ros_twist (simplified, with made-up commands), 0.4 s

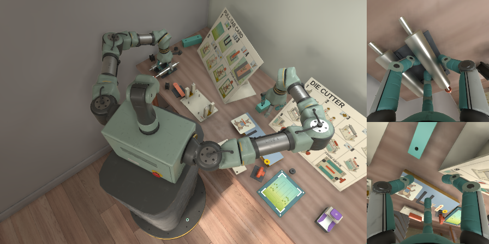R 497 -367 130, 0 0 -100, -51 -86 0, 66, tips 0 -41 146, 36 21 147, -35 20 147. L 586 276 22, 0 0 -100, -40 -92 0, 35, tips 0 31 148, 20 -12 148, -19 -12 148. Base. Camera -246 -273 1110, 43 23 -87, 45 -89 -1

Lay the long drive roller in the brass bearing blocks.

right_twist: {linear: {x: 0.000, y: 0.000, z: 0.000}, angular: {x: 0.00, y: 0.00, z: 0.00}}
right_gripper: {position: 0.066}
right_thumb: {thumb_x: 0.000, thumb_y: 0.000, thumb_z: 0.000}
right_index: {index_x: 0.000, index_y: 0.000, index_z: 0.000}
right_middle: {middle_x: 0.000, middle_y: 0.000, middle_z: 0.000}
left_twist: {linear: {x: 0.001, y: -0.001, z: 0.011}, angular: {x: 0.00, y: 0.00, z: 0.00}}
left_gripper: {position: 0.011}
left_thumb: {thumb_x: 0.000, thumb_y: -0.058, thumb_z: -0.026}
left_index: {index_x: -0.050, index_y: 0.028, index_z: -0.037}
left_middle: {middle_x: 0.048, middle_y: 0.030, middle_z: -0.036}
cmd_vel: {linear: {x: 0.000, y: 0.000}, angular: {z: 0.000}}
